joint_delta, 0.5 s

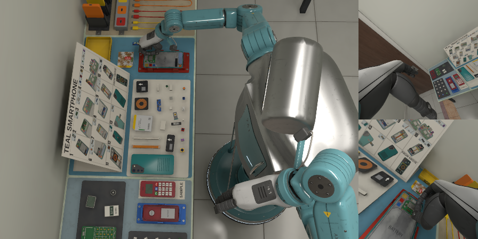R joints -19 44 26 102 50 -55 8, 371 -515 863, 3 12 -99, 96 -27 0, 0, tips 17 40 106, 19 51 107, 7 45 63. L joints 166 42 -82 97 121 -115 64, 256 198 1483, 0 0 -100, -100 0 0, 96, tips 15 12 123, 21 -106 124, 4 -106 125. Torso joints 364. Base. Camera 387 268 2296, -4 -32 -95, -97 24 -4

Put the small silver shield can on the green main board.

R473482509592461460556505t500493501i499510501m499499510 L500501500500500500500500
